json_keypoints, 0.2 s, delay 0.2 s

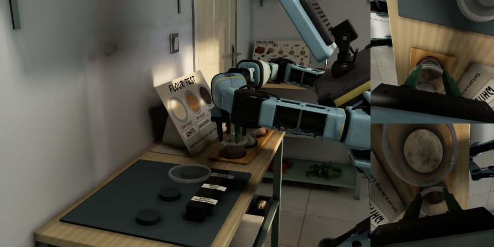R 487 -171 889, 2 14 -99, -98 20 1, 52. L 505 -89 887, -3 -14 -99, 98 -20 0, 52. Base. Camera 333 1322 1370, 22 -93 -28, -97 -22 -3
{"right": {"points": [484.0, -187.1, 1007.5, 521.7, -177.9, 888.4, 451.3, -163.6, 888.9]}, "left": {"points": [508.1, -72.1, 1006.2, 539.7, -96.2, 887.5, 469.6, -81.7, 887.4]}, "base": [0.0, 0.0, 0.000]}

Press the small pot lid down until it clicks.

{"right": {"points": [485.5, -188.6, 1001.2, 522.4, -178.7, 881.9, 452.0, -164.3, 883.0]}, "left": {"points": [508.5, -72.3, 997.8, 539.9, -96.0, 879.0, 469.8, -81.5, 879.1]}}
